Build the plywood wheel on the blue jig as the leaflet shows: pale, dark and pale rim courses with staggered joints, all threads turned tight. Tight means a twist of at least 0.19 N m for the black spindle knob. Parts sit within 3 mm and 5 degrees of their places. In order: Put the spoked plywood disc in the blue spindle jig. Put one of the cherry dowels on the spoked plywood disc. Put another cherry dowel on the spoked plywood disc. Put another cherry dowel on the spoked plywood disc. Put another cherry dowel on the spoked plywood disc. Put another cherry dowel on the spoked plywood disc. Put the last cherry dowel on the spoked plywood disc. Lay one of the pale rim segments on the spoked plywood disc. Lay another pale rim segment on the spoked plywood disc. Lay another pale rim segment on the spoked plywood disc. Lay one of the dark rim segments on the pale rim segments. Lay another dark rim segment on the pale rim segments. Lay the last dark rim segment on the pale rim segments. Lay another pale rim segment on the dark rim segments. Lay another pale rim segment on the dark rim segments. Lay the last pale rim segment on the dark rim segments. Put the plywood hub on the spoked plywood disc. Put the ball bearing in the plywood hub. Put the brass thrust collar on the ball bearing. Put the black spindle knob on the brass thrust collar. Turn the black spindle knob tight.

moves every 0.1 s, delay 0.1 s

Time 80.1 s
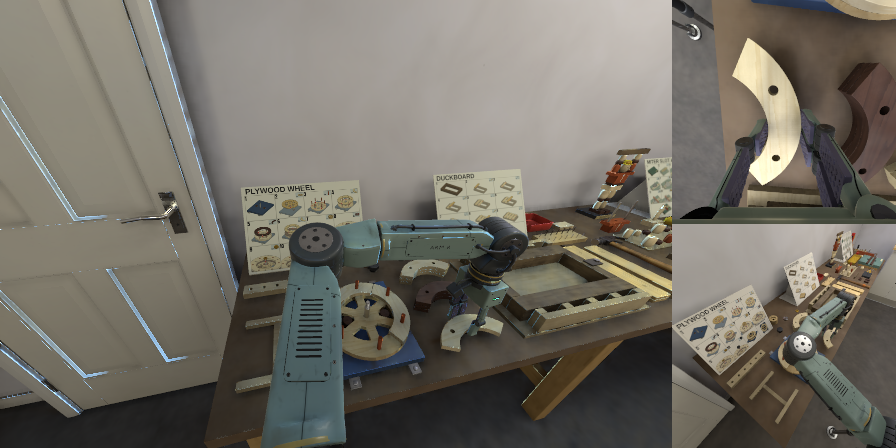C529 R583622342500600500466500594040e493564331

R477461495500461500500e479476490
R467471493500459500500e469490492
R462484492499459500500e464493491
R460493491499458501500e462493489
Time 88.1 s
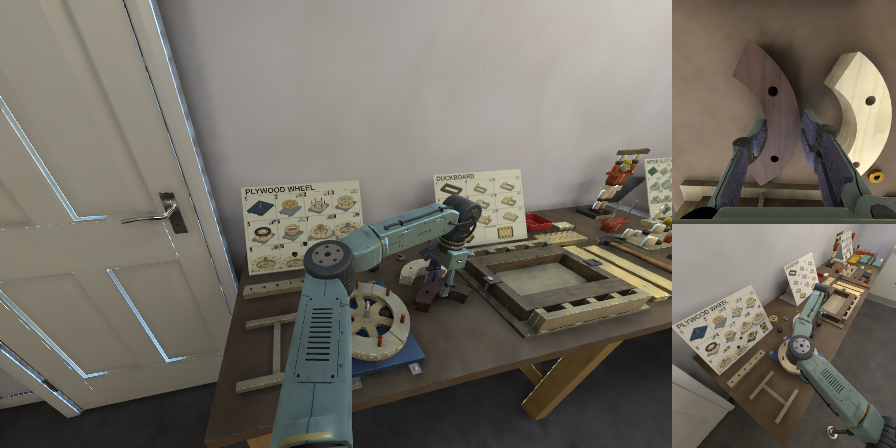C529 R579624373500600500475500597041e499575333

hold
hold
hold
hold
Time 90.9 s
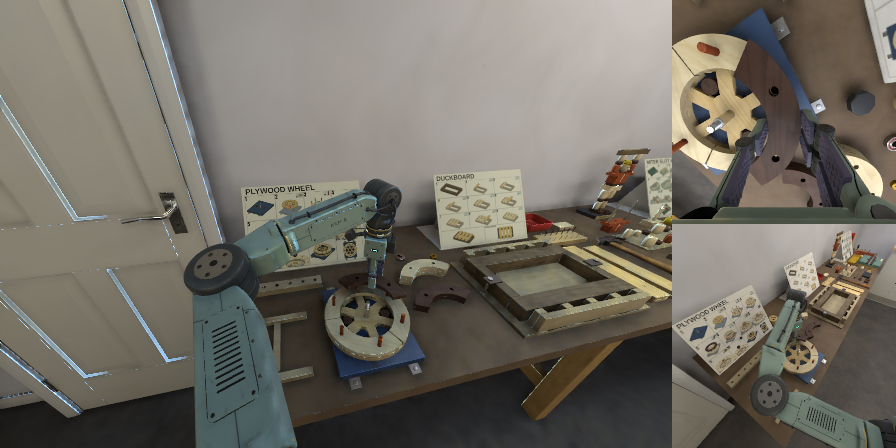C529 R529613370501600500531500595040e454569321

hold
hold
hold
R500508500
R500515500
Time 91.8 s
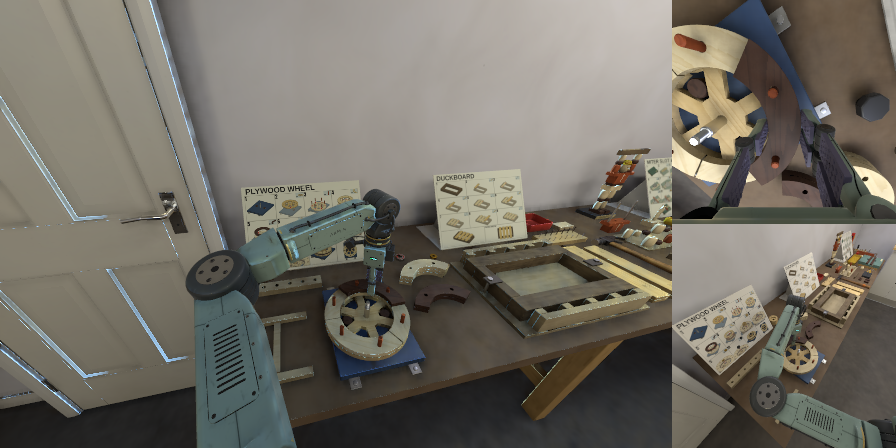C529 R529619370501600500531500595040e453573321

hold
R500500500500500500515
hold
hold
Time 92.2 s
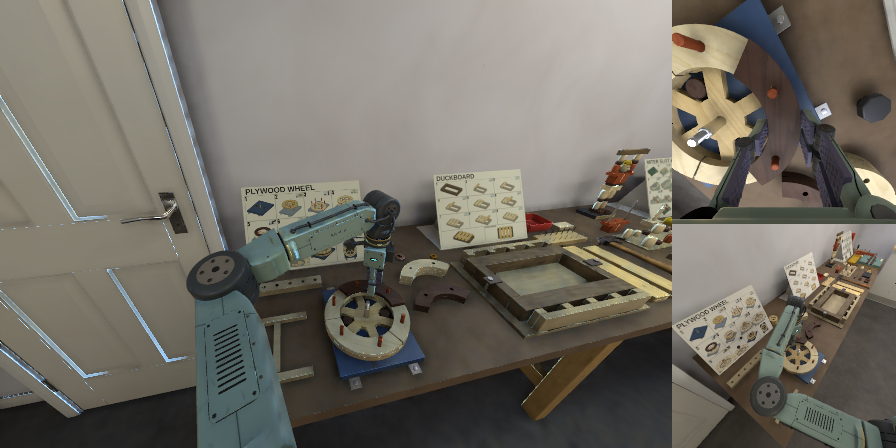C529 R529620370500600500531500595042e454573321

hold
hold
hold
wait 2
R502487500500498500500
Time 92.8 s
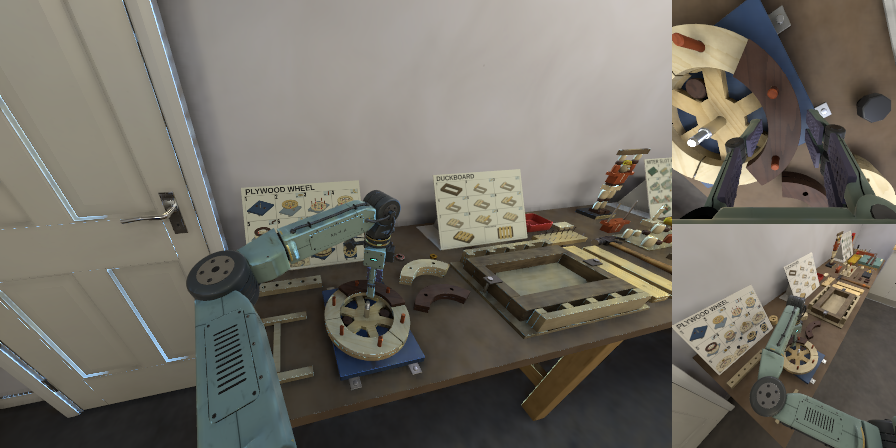C529 R529620370500600500531500595055e454573321

R507474501500496500500e508483501
R521470502500493500500
R535475503500490500500
R545485504500487500500
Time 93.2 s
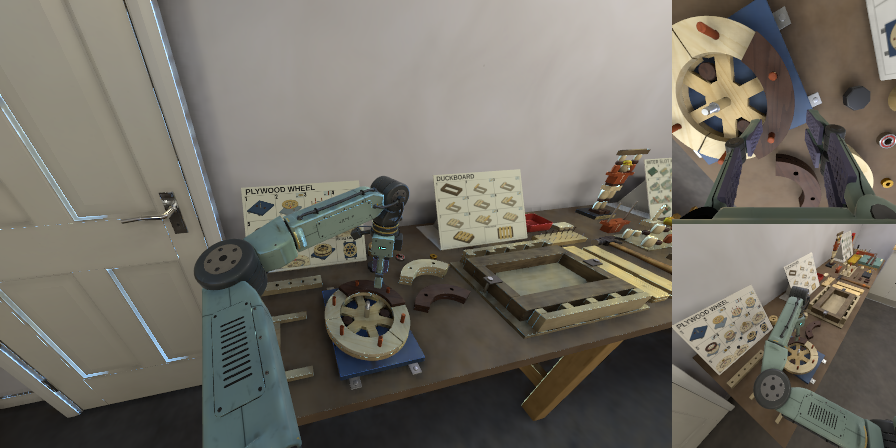C529 R535610370500600500523500597055e458568322

R550493504500485500500e543491514
R550499504500484500500e544492512
R550500504500484500500e545495510
R550502504501484500500e546498508
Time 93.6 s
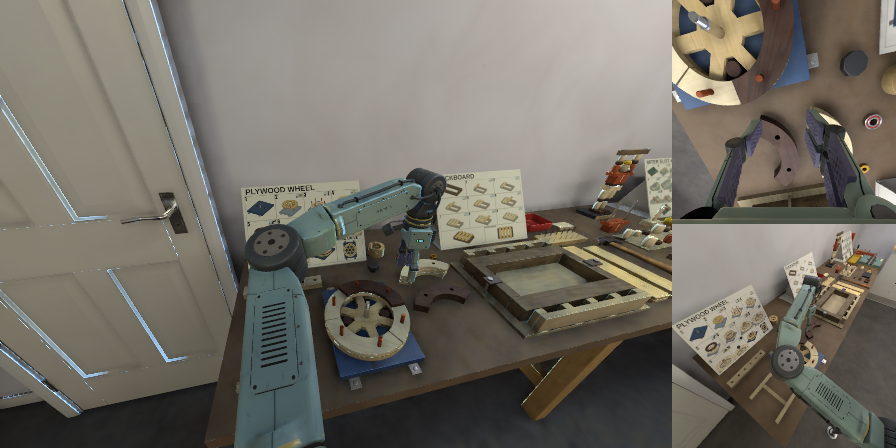C529 R556607372500600499501501600055e476564328

R549504504501485500500e546501506
R543512504501487500500e540505504
R535521503501489500500e531509503
R520524502501493499500e515511503
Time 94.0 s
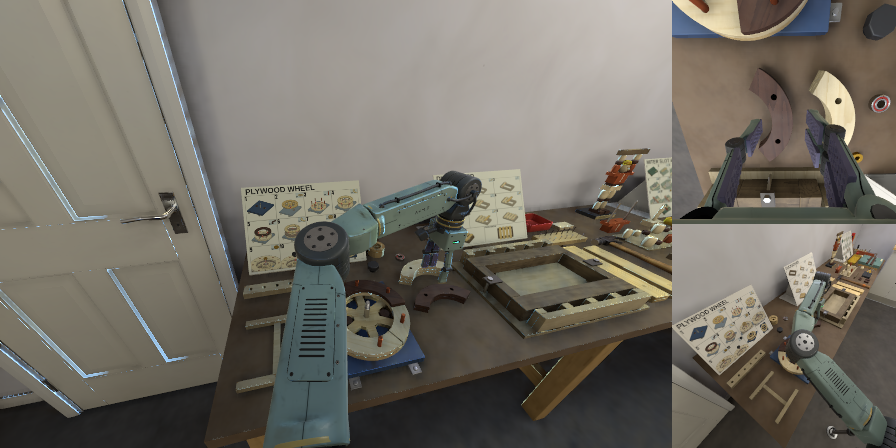C529 R576610373499600500480500598055e496564331

R507520501500497499500e503509502
R500511500
hold
R500500500
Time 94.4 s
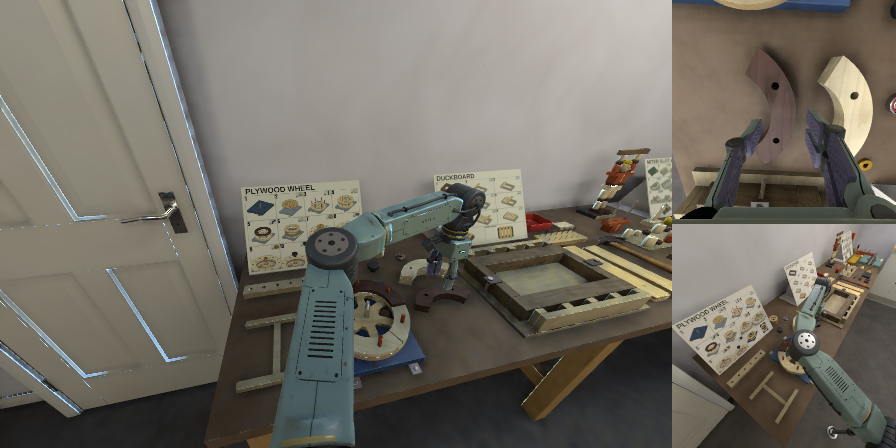C529 R579617374500600500475500597055e500567332

hold
R500502500
R499513500
R499524500
R499524500
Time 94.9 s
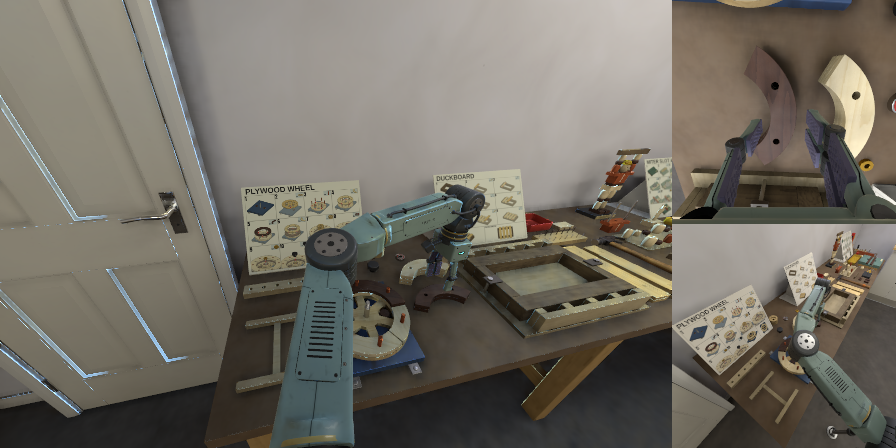C529 R579619374500600500475500597055e500569332

R500518500
R500509499
hold
hold
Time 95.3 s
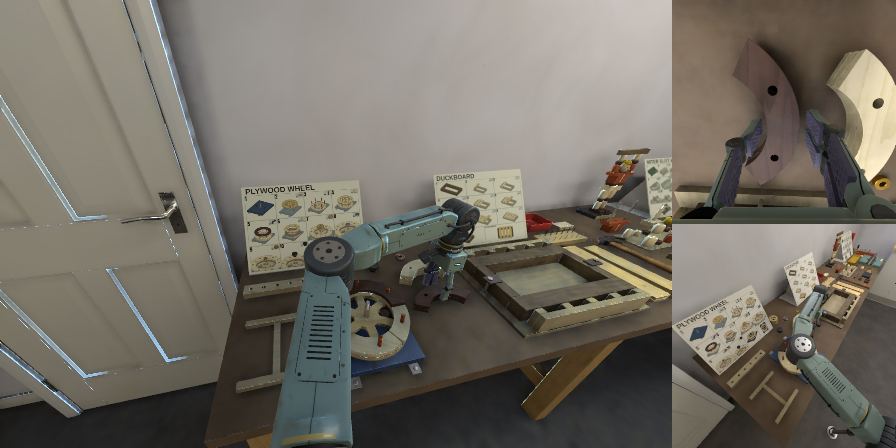C529 R579627373500600500475500597055e499573333

R500499500500500500475
hold
hold
hold
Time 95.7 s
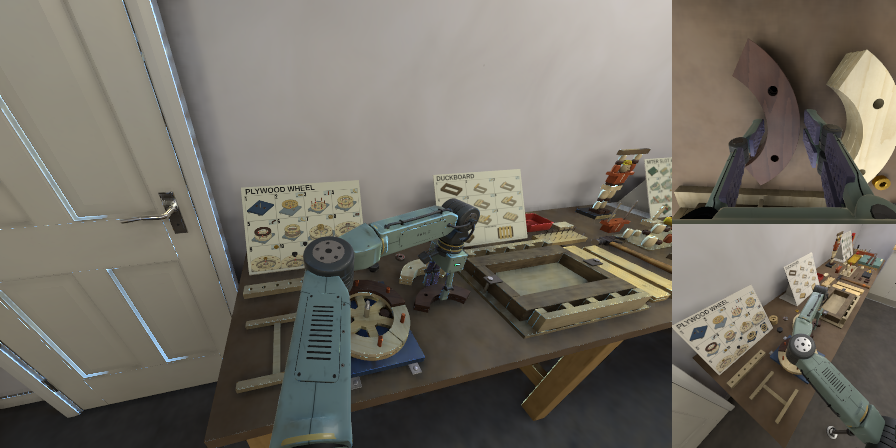C529 R579627373500600500475500597046e498573333

hold
hold
hold
hold
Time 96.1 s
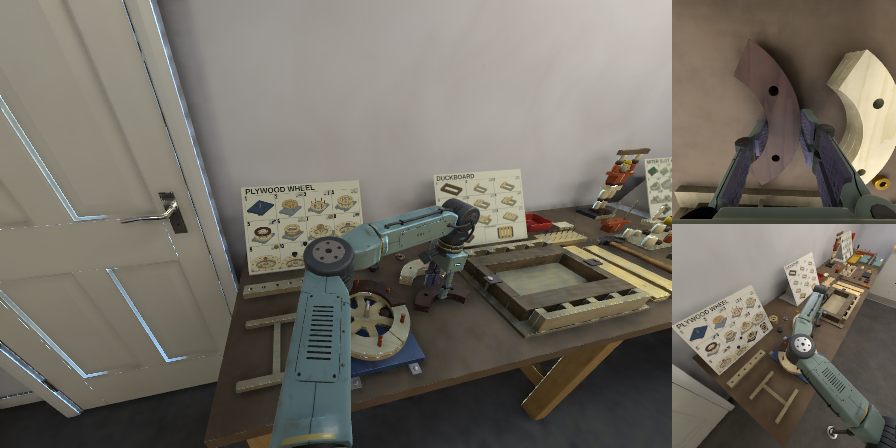C529 R579627373500600500475500597040e498573333

hold
hold
R499486500501497500500
R497470499501493500500e498482497
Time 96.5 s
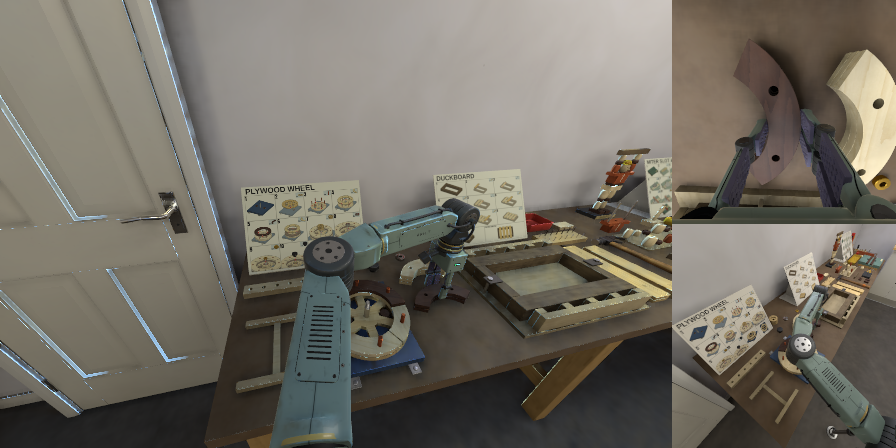C529 R579627373500600500475500597040e498573333

R492458497500487500500e495475495
R484457494499483500500e489476495
R471467489499480500500e472481494
R459479484500477500500e456485492
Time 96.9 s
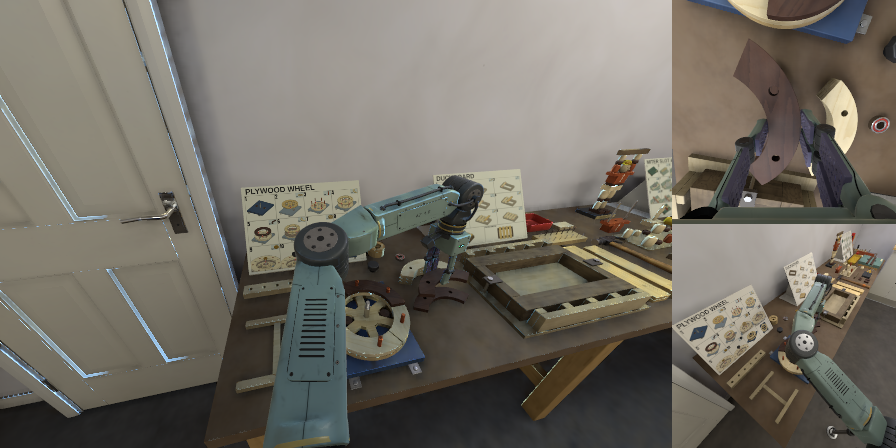C529 R574609372500600500455500589040e495564331

R453492482499475500500e450491490
R451498482499474500500e449493487
R451500481498473500500e451496485
R451500481499473500500e453496482
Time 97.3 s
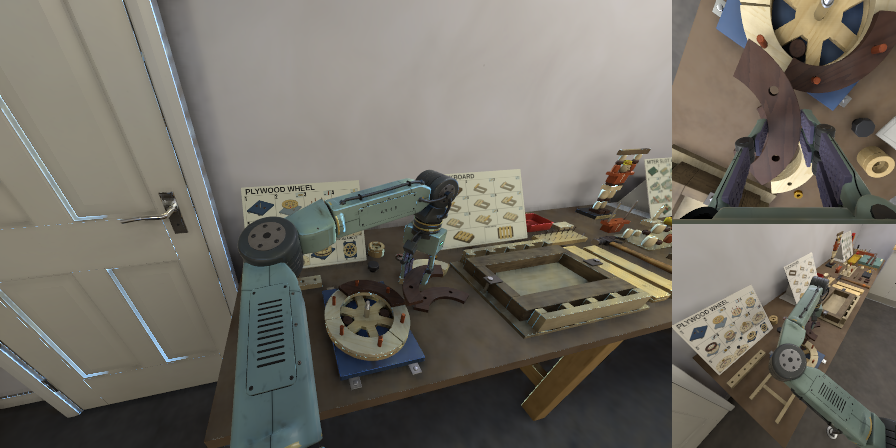C529 R554606364501600501426500567040e475559326

R450501481499472501500e452494477
R450500481499472500500e455493474
R451500481498473500500e457494472
R452501482498474500500e460495470
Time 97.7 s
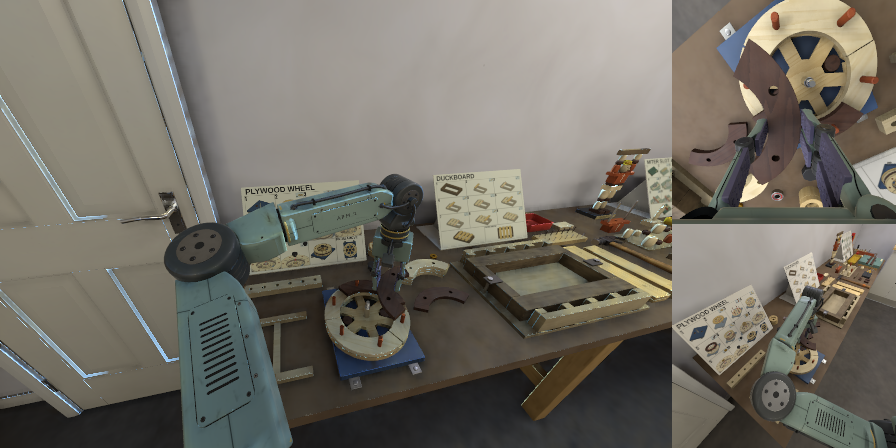C529 R532606356501600501405500530040e454556317

R452501482499476500500e462496467
R451501481499477500500e462497463
R453503482499480500500e466498463
R458506484499483501500
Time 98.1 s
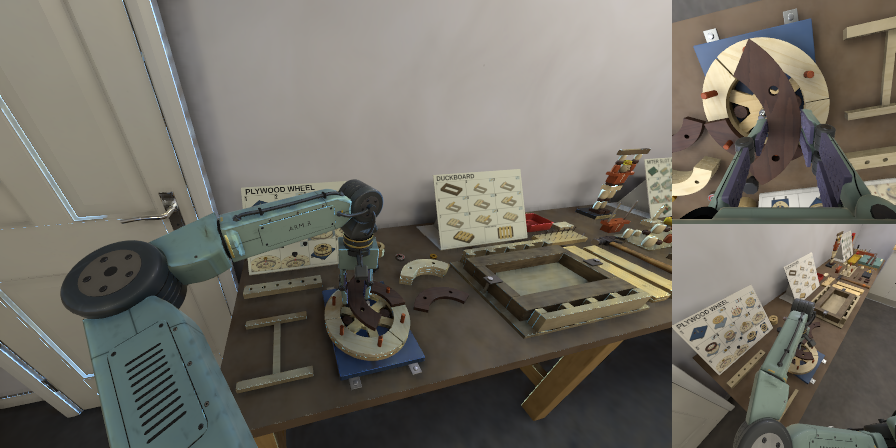C529 R509607347501600500400501492040e433555298

R471510489499488501500
R484513494500493500500
R493509498
R498503499
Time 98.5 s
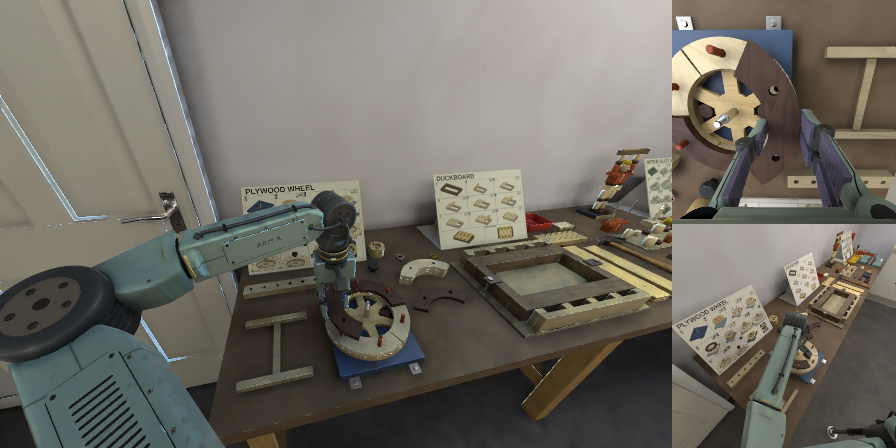C529 R500611344501600500402501480040e427557291

hold
hold
R500502501
R500504501499500501500
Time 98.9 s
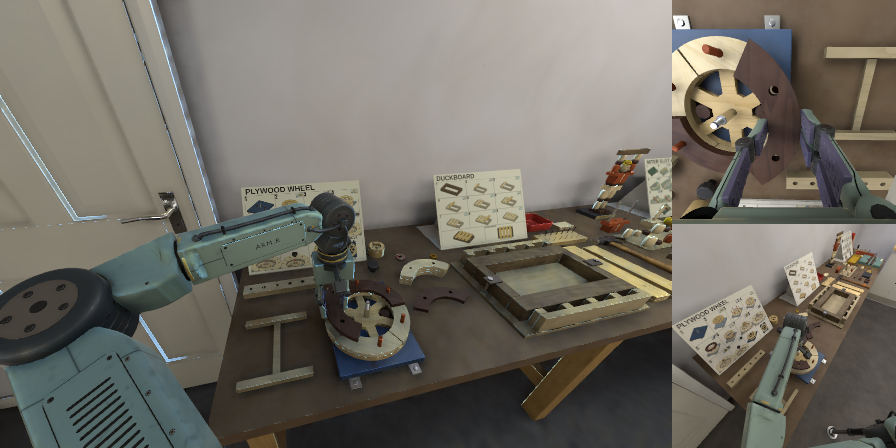C529 R500611344501600500402501480040e427557291

R500506501
R500506500
R500504500
hold
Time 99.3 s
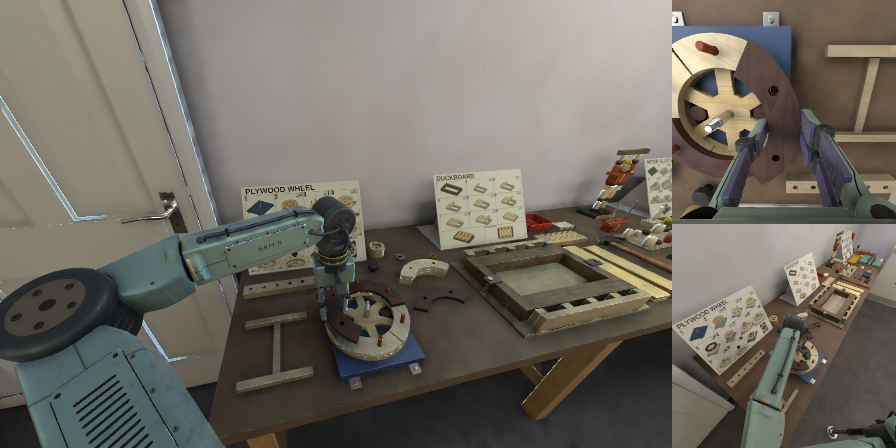C529 R500613344500600499402500480040e427558292

hold
R500507499
R500515499501501499500
R500515500
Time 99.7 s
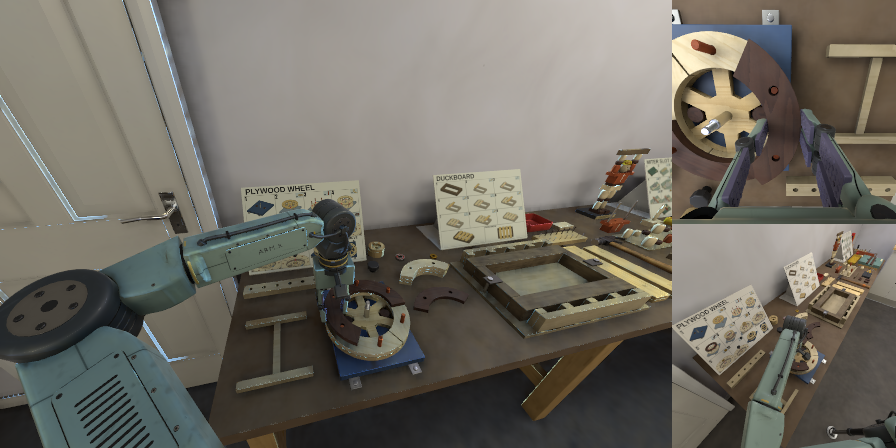C529 R500617344500600500402500480040e426560292

R500510500
R500505500
hold
hold
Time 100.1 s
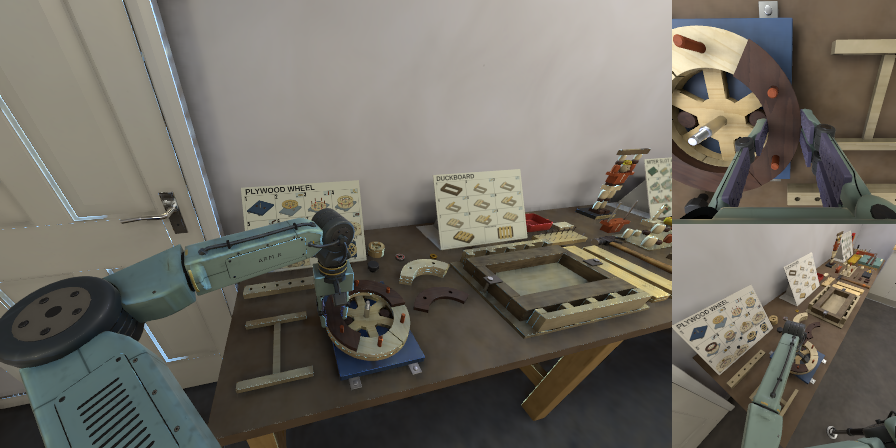C529 R500620344501600500402501480040e426561292

R500501500500500500515
hold
hold
hold
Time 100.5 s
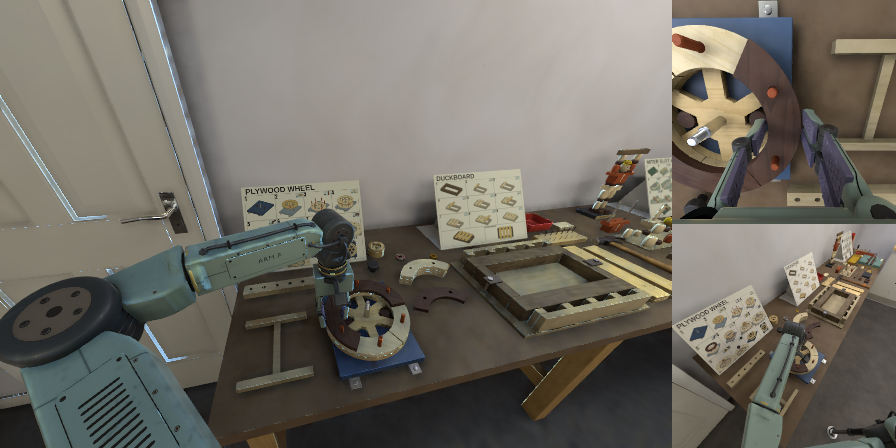C529 R500620344501600500402501480049e426561292

hold
hold
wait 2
R502486501500502500500e503491500
R507472503500506500500e507485503
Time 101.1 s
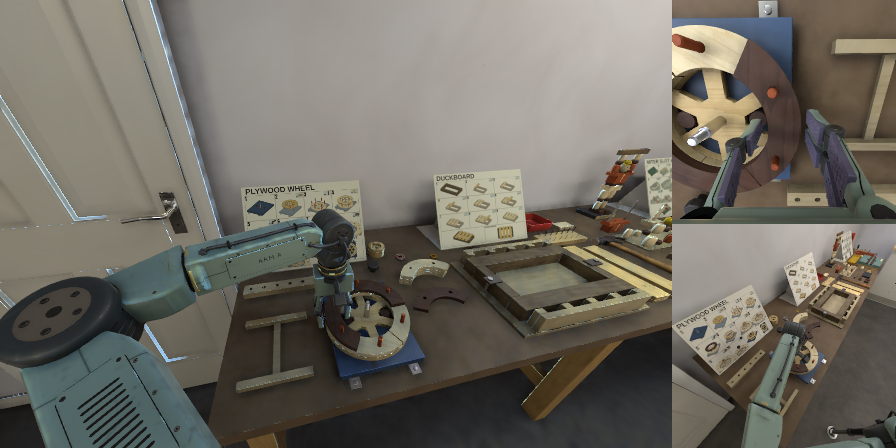C529 R500619344501600500402501481055e426561292

R520470508500512500500
R534476513500517500500
R544486517500521500500
R547494518500523500500e538498537
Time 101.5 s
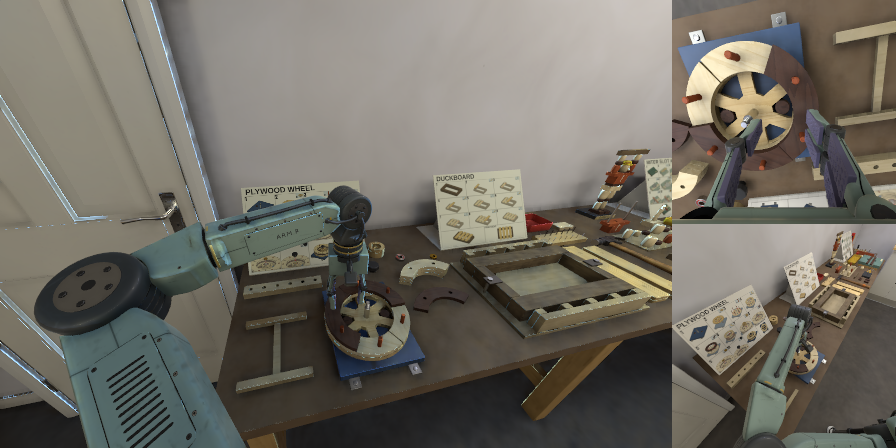C529 R511608348501600500400501501055e432557298

R549499518500525500500e540500535
R547500518501526500500e539504532
R547500518501527500500e541506530
R549501518501528500500e543507528
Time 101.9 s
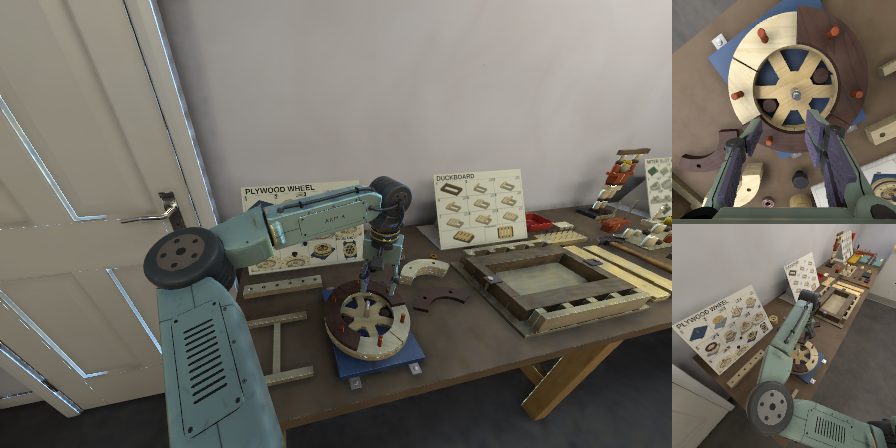C529 R532607356500600500408500538055e449557314

R549501518501528500500e545507525
R548501518501528500500e546505521
R548501519501528499500e549506519
R548501519501527499500e550507516
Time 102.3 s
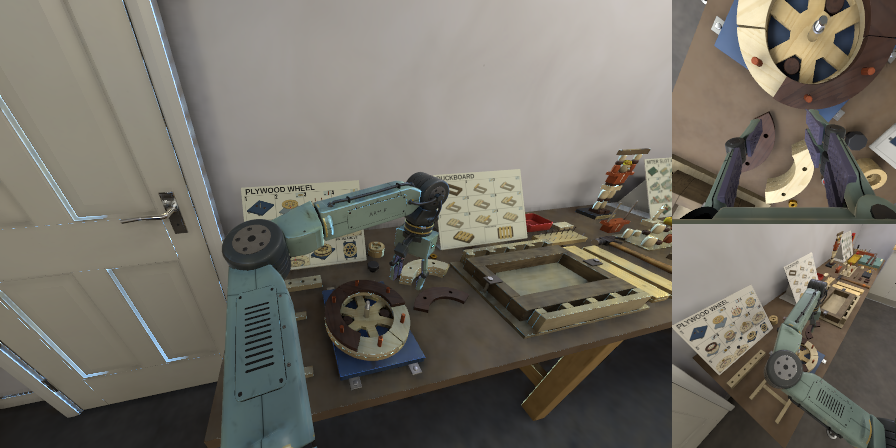C529 R553607363500600500431500572055e469559325

R548503519501525500500e551507512
R547507518501523500500e551508509
R538519515501520499500e540512507
R529529512501517499500e528516505
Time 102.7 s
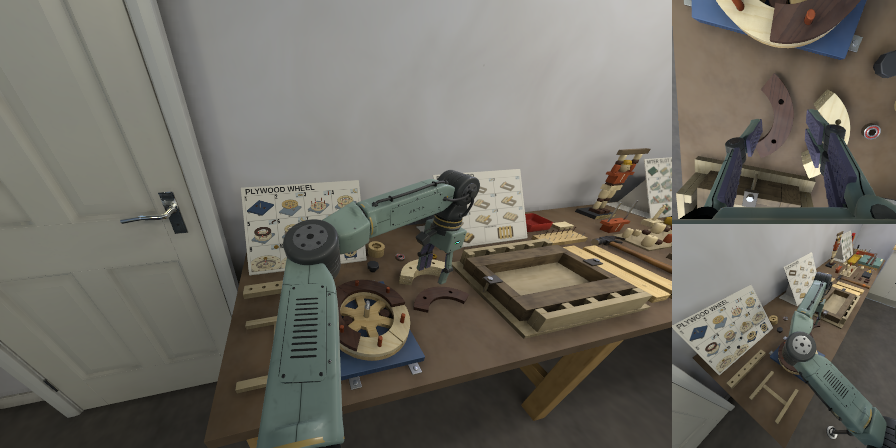C529 R573609371499600499462501592055e491563330

R516529507501511499500e514515504
R506523503501505499500
R500513501501502500500
hold
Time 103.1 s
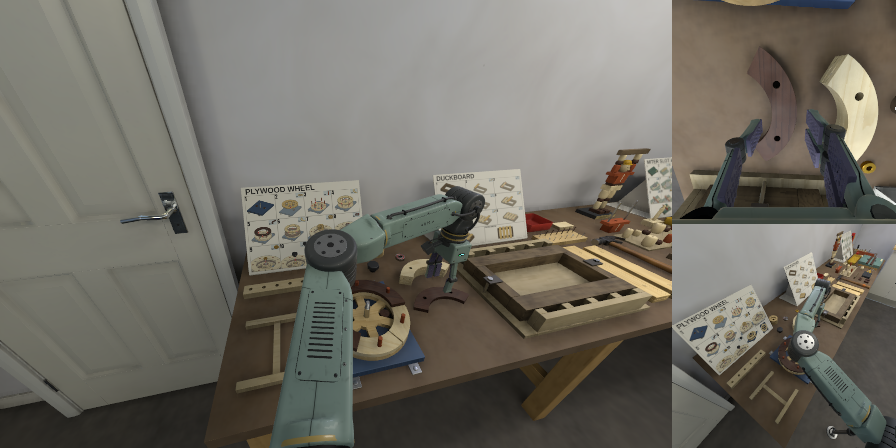C529 R579620373500600500475500597055e500569332

hold
R499500501
hold
hold
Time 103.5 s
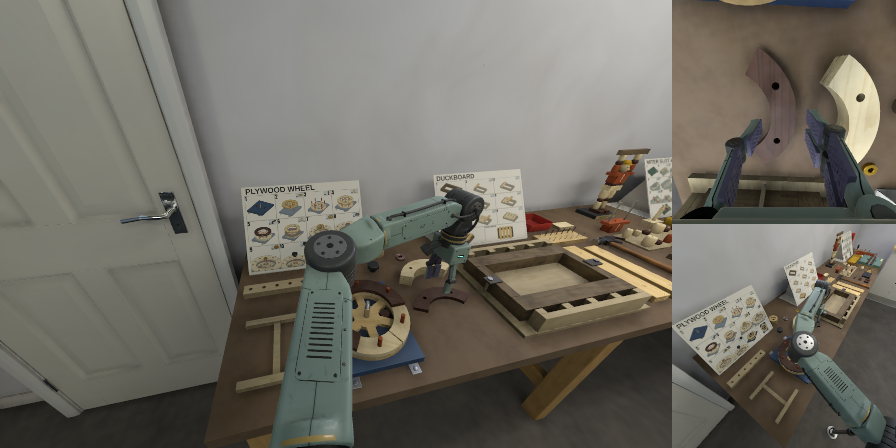C529 R579620374500600500475500597055e499569332

R500513500
R499524500
R499526500
R499518500
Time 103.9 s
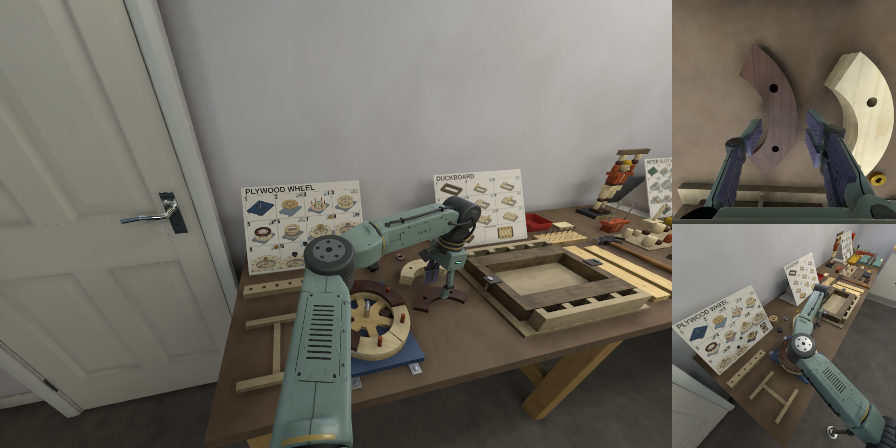C529 R579627374500600500475500597055e499572332

R500508500
R500503499
hold
R500500500500500500475
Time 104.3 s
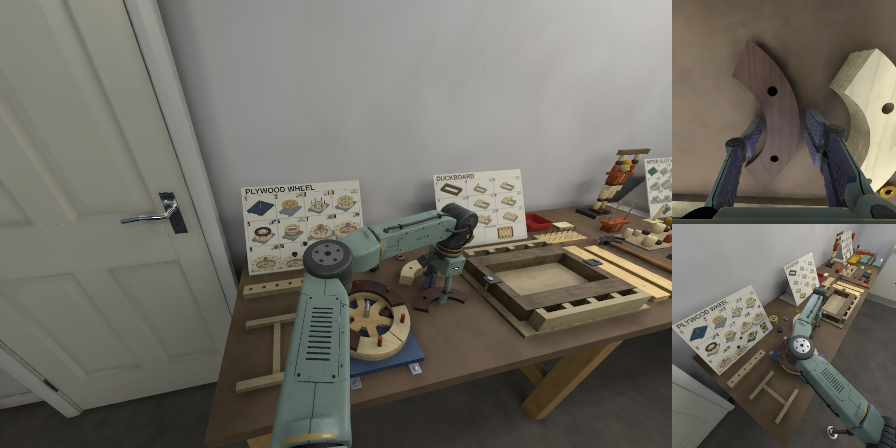C529 R578630373500600500475500597055e498575333

hold
hold
hold
hold
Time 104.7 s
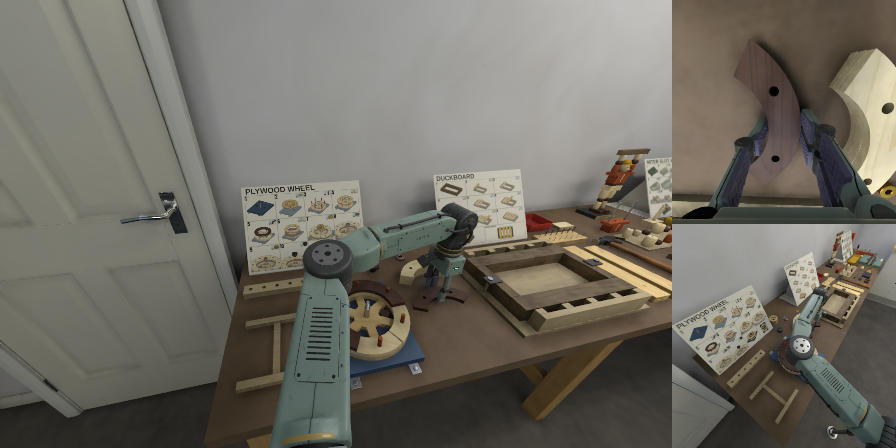C529 R578630373500600500475500597041e498575333

hold
hold
hold
hold
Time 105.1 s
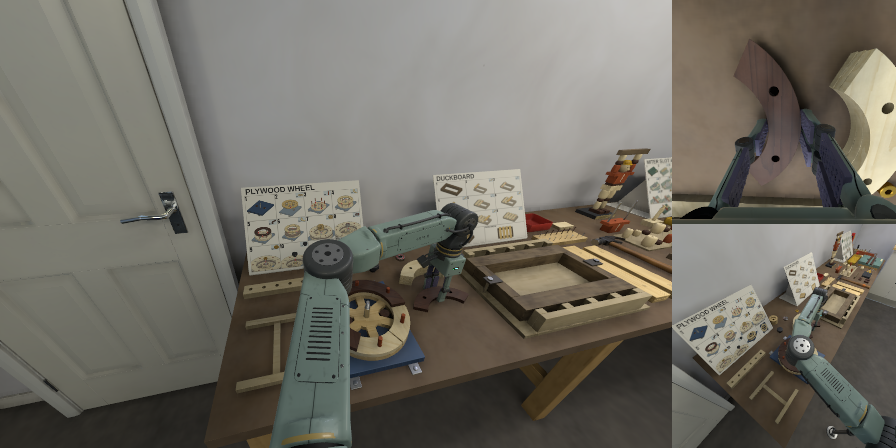C529 R578630373500600500475500597040e498575333

hold
R500484499500508500500e500488498
R499467498500519500500
R495455496500531499500
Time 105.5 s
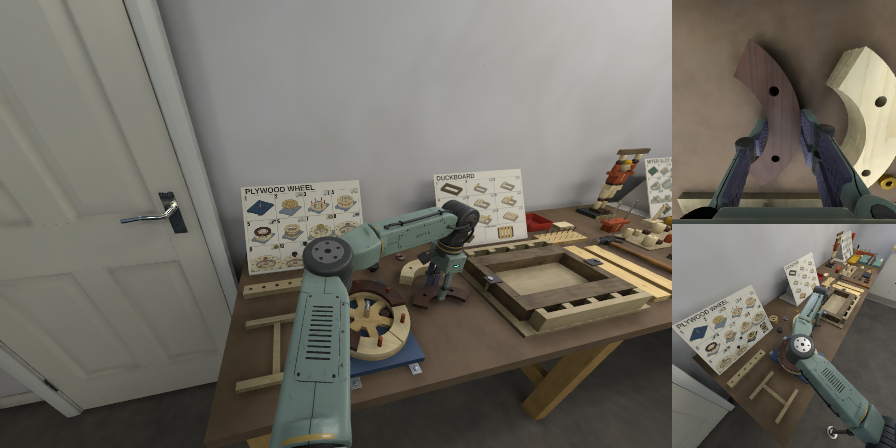C529 R578625373500600500484500599040e498573332

R491455491500540500500
R484462485500546500500e483483496
R478474478500546500500e474488496
R475487475500545500500e470497497
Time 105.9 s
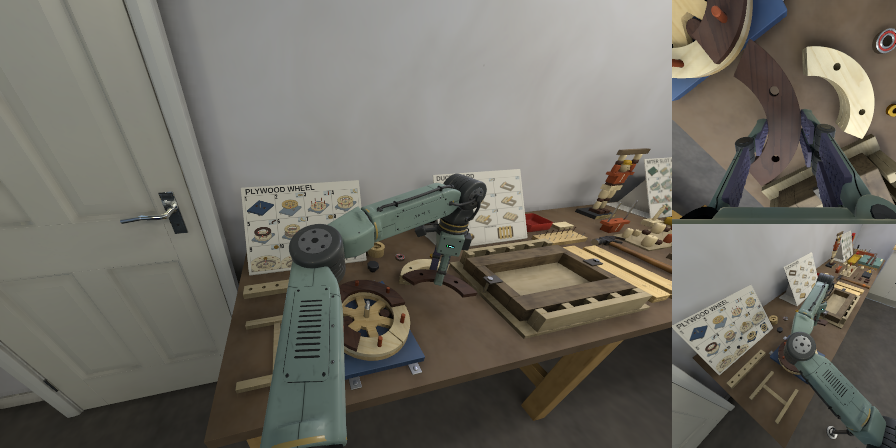C529 R573608368500600501543499590040e494565331

R472496473499547501500e468504497
R472499473499547501500e466496493
R472500472499547500500e466494491
R472501472499546500500e467500491
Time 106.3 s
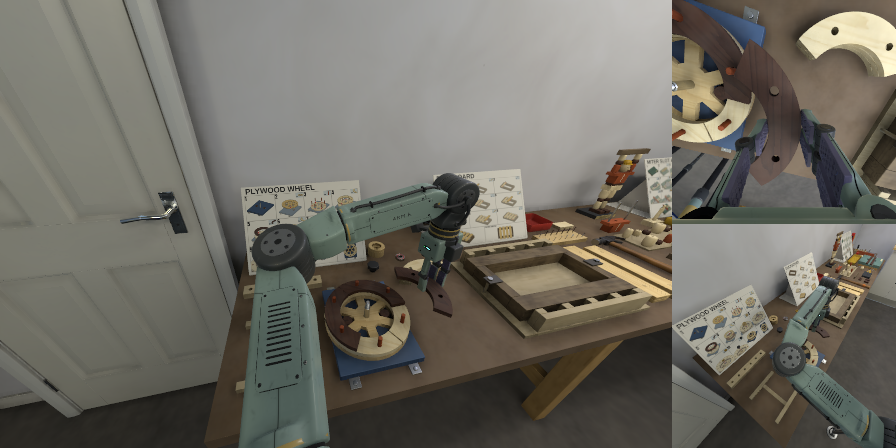C529 R560606355501600501594499533040e475563328

R472501472500546500500e467499489
R471500471500546501500e467497487
R470501470499545501500e467503487
R468503468499544501500e465499483
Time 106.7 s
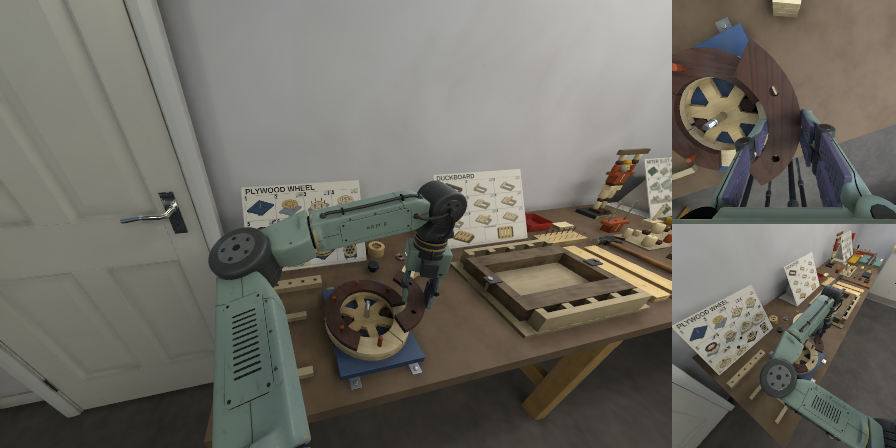C529 R549606344501600502596500473040e464563324

R467507468499541500500e466500481
R477511476499530500500e474507487
R487514487499518500500
R495510495499508501500
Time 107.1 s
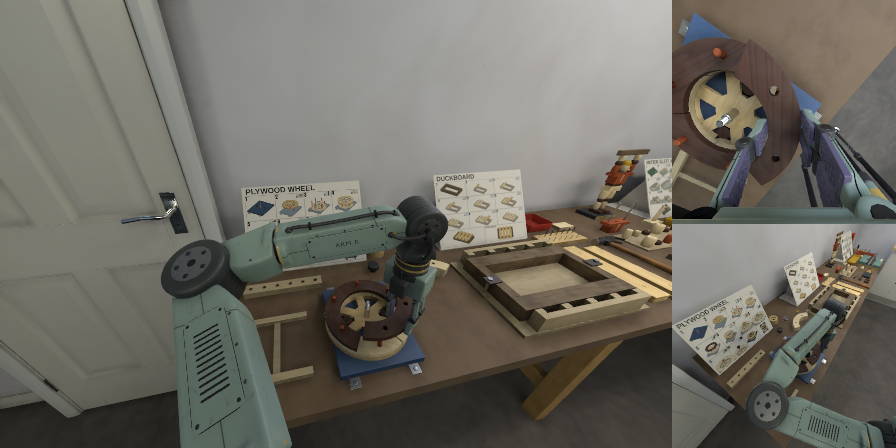C529 R538610333501600501570500428040e450565317

R498504498
hold
R500500500
hold
R500501500
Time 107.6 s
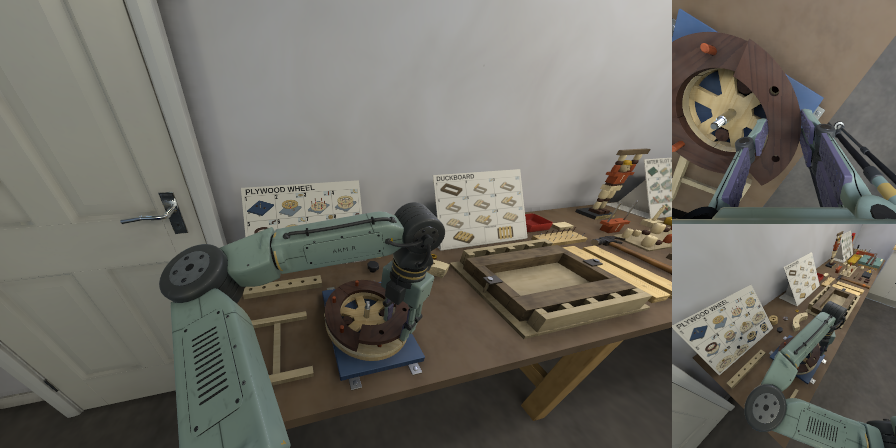C529 R537611332500600500567500426040e449567317

R500504500
R500506500
R500506500
R500504500500500499500
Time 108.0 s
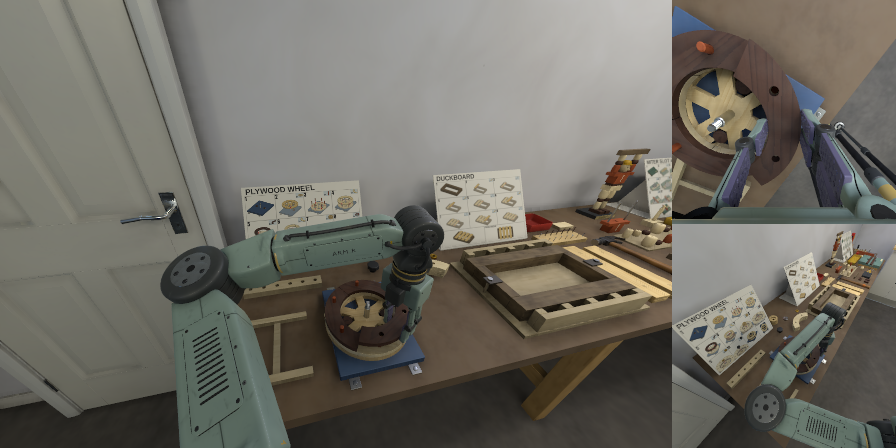C529 R537613332500600500567500426040e449567317

hold
hold
hold
hold
R500507500500500501500
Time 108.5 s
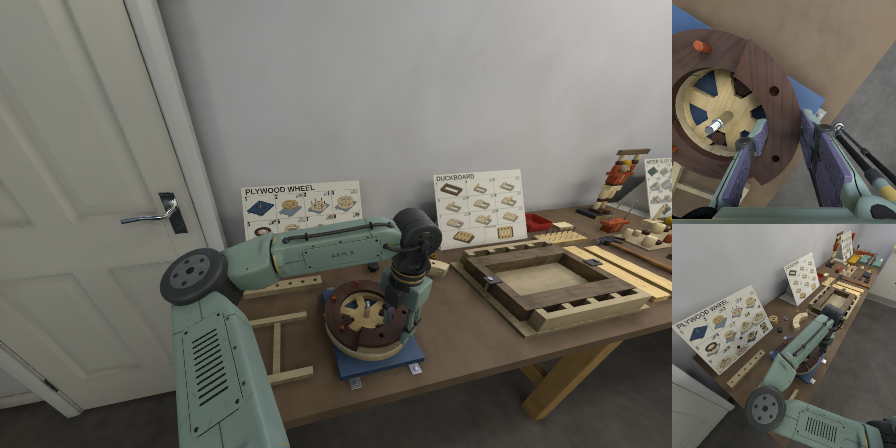C529 R537614332501600500567499426040e448569317

R501515500
R501516500
R500511500
R500505500
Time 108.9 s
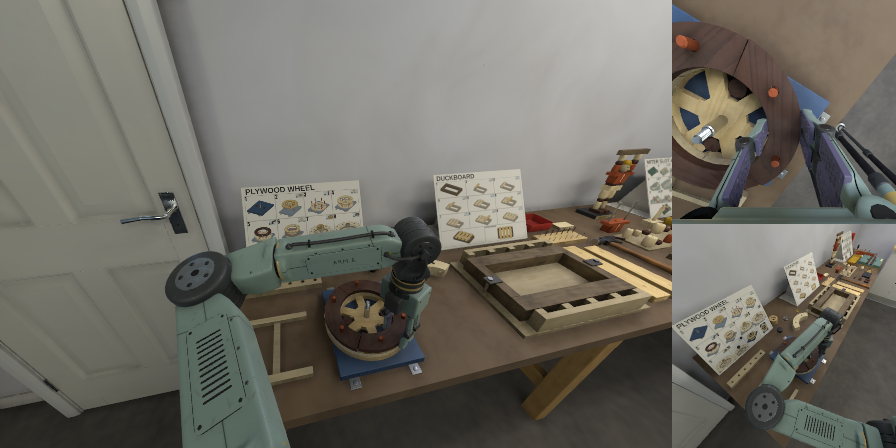C529 R537619332500600500567500426040e449571317

hold
hold
R500501500500500500515
hold
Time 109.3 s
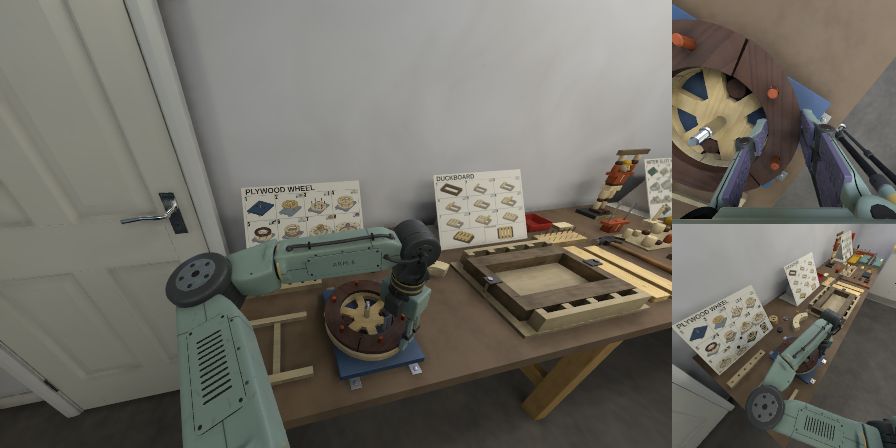C529 R537620332500600500567500426040e448572318

hold
hold
hold
hold
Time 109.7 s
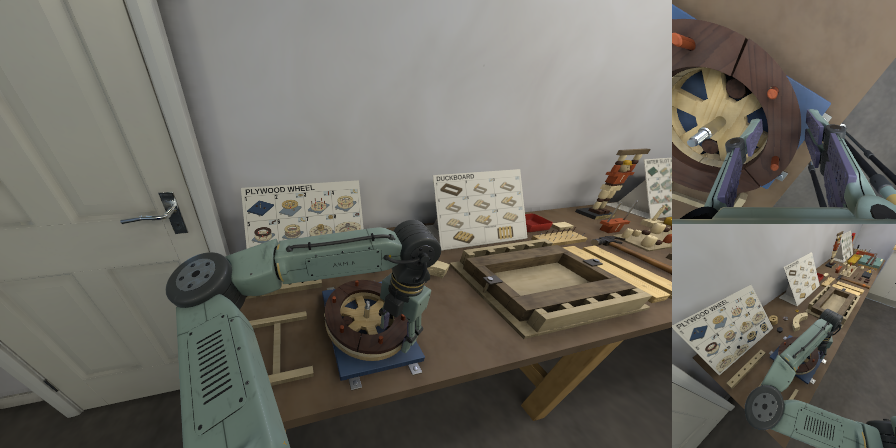C529 R537620332500600500567500426055e449572318

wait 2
R500485500e501489498
R500471500e501482497
R500468500e503483498
R500474500e504487499
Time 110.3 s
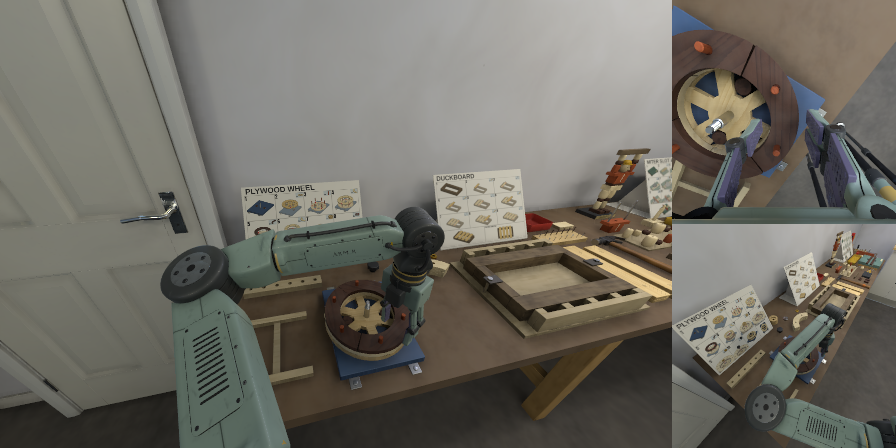C529 R537612332500600501567500426055e449567317

R500485500
hold
hold
R500500500
hold
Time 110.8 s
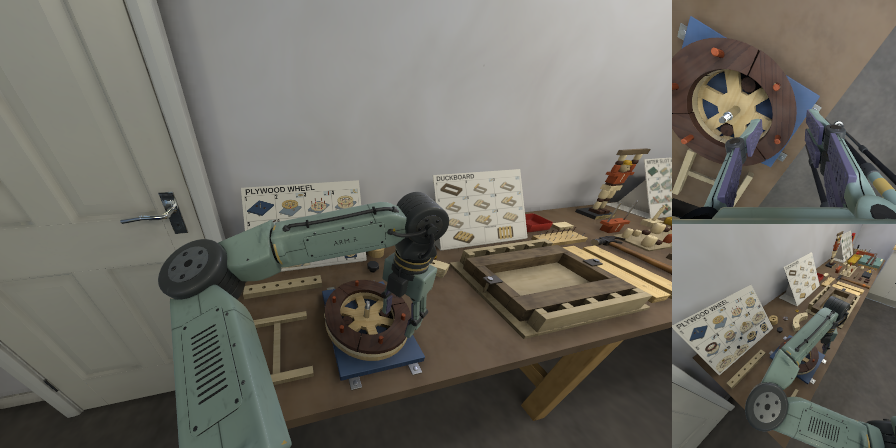C529 R537606332500600500567500426055e450564317

B500498500
B500493500
B501487500
B502482500
B503477500
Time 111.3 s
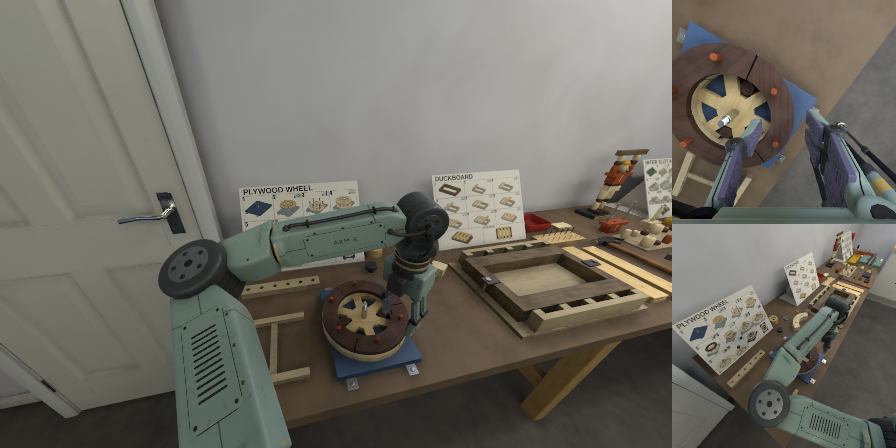C529 R537606332500600500567500426055e450564317

B503473499
B504469499
B504466500
B505462500
